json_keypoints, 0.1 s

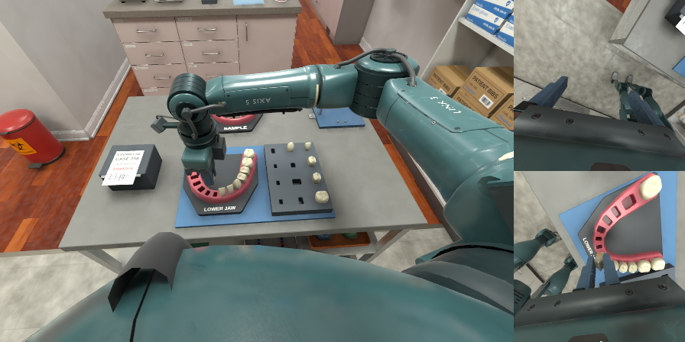R 441 -32 978, 0 0 -100, 91 -41 0, 15. L 366 443 1153, 0 0 -100, 0 -100 0, 110. Base. Head -20 52. Camera 100 -25 1408, 58 -21 -79, -34 -94 0
{"right": {"points": [441.2, -32.3, 1098.5, 424.8, -25.1, 978.5, 457.2, -39.5, 978.5]}, "left": {"points": [365.5, 442.9, 1273.2, 365.7, 377.9, 1153.2, 365.5, 507.9, 1153.2]}, "base": [0.0, 0.0, 0.000], "head": [-0.344, 0.903]}

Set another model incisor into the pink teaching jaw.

{"right": {"points": [441.5, -31.3, 1085.5, 432.2, -27.3, 965.5, 450.5, -35.4, 965.5]}, "base": [0.0, -0.1, 0.000]}
